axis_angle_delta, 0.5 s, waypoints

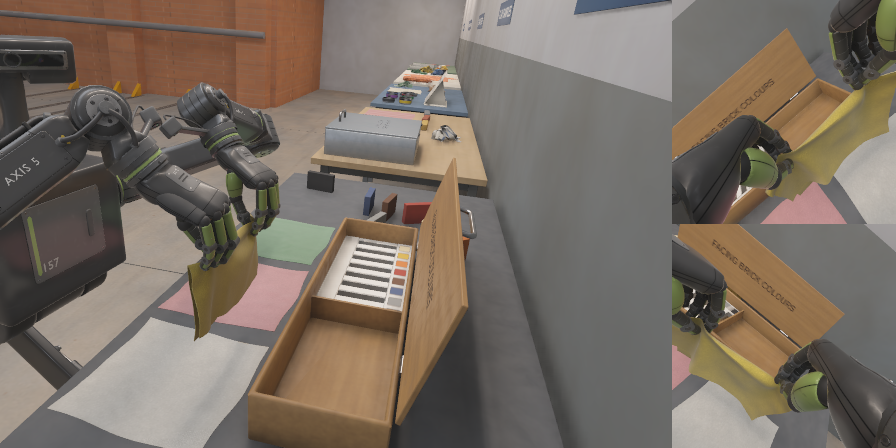R 466 -94 1048, 3 11 -99, 96 27 6, 0, tips 15 53 118, 22 56 125, 3 58 124, -12 50 120, -27 56 110. L 448 63 1026, 7 -9 -99, -99 8 -7, 0, tips 16 -45 122, 22 -58 126, 4 -55 124, -12 -52 122, -28 -54 109. Base. Camera 804 -595 1357, -27 88 -39, 94 32 7

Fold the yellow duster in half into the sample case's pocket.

right position: 6.0 0.6 0.7; rotation: 0.22 -0.97 0.04 3.3; thumb: 0.5 1.5 -0.9; index: -0.2 -1.5 -0.7; middle: 0.1 -0.7 -0.3; ring: 0.0 0.0 0.0; little: 0.0 0.0 0.0
left position: 6.1 0.7 0.6; rotation: -0.09 -0.99 0.08 3.7; gripper: 0.0; thumb: 0.0 -1.0 -0.4; index: -0.2 0.9 -0.3; middle: 0.0 0.0 0.0; ring: 0.0 0.0 0.0; little: 0.0 0.0 0.0
base: 0.0 0.0 0.0
